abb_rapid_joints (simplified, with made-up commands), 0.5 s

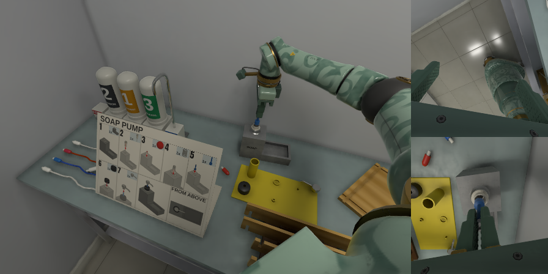R joints 66 60 -64 73 -138 108 -76, 493 -474 207, 1 0 -100, 79 -61 1, 6. L joints 94 62 -79 90 137 -129 75, 471 392 360, 0 0 -100, 0 -100 0, 110. Torso joints 455. Base. Camera 103 -39 654, 61 -34 -72, -49 -87 0
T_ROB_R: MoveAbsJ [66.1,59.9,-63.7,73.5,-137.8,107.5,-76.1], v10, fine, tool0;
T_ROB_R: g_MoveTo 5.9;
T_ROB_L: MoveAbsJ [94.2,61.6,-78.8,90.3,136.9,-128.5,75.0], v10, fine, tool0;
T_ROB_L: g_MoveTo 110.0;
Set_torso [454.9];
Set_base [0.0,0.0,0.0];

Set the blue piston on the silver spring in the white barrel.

T_ROB_R: MoveAbsJ [65.4,59.4,-63.6,72.7,-137.7,106.5,-75.9], v10, fine, tool0;
T_ROB_R: g_MoveTo 0.0;
Set_base [-0.1,0.0,0.0];
